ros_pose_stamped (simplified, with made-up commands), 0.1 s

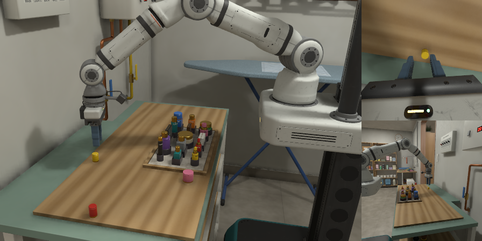R 687 265 86, 0 -1 -100, -26 96 -1, 35. Base. Camera 237 1168 544, 18 -91 -37, -98 -20 2
pose: {position: {x: 0.6871, y: 0.2653, z: 0.0863}, orientation: {x: -0.132, y: 0.991, z: -0.003, w: 0.001}}
gripper: {position: 0.0354}
base: {forward: 0.0000, left: 0.0000, turn_left: 0.000}

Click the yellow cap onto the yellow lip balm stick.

pose: {position: {x: 0.6944, y: 0.2749, z: 0.0730}, orientation: {x: -0.126, y: 0.992, z: -0.002, w: 0.001}}
base: {forward: -0.0001, left: 0.0000, turn_left: 0.000}
